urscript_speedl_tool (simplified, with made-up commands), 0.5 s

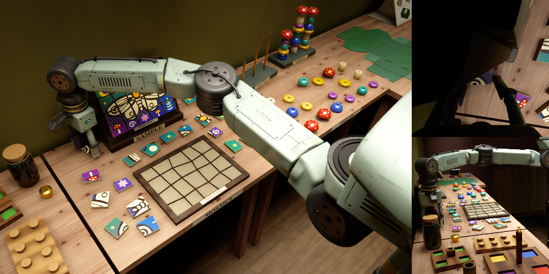R -317 706 693, 0 100 0, 78 0 -62, 54. Base. Camera 1418, 2 69 73, 100 -3 0

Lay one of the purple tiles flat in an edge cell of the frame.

speedl(in_tool([0.000, 0.000, 0.000, 0.00, 0.00, 0.00]), a=5)
rq_move(176)
set_base([0.000, 0.000, 0.000])
